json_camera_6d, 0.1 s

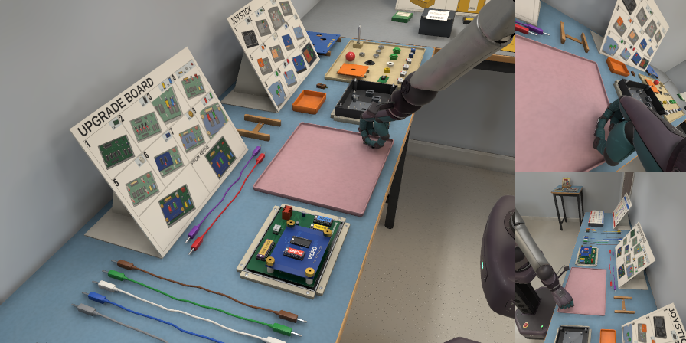R 294 -66 1278, 2 82 57, -47 -50 73, 0, tips 17 40 106, 19 50 107, 6 44 65, -10 40 58, -21 41 52. Base. Camera 693, -3 -82 -57
{"arm": {"position": [0.294, -0.066, 1.278], "rotation": [-0.882, 0.289, -0.373, -0.471, -0.497, 0.728], "gripper": 0.000, "thumb": [0.017, 0.040, 0.106], "index": [0.019, 0.050, 0.107], "middle": [0.006, 0.044, 0.065], "ring": [-0.010, 0.040, 0.058], "little": [-0.021, 0.041, 0.052]}, "base": [0.000, 0.000, 0.000]}

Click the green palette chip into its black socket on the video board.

{"arm": {"position": [0.295, -0.063, 1.274], "rotation": [-0.881, 0.290, -0.373, -0.472, -0.494, 0.731], "gripper": 0.000, "thumb": [0.017, 0.041, 0.105], "index": [0.019, 0.049, 0.106], "middle": [0.006, 0.045, 0.064], "ring": [-0.010, 0.042, 0.057], "little": [-0.021, 0.041, 0.052]}, "base": [0.000, 0.000, 0.000]}
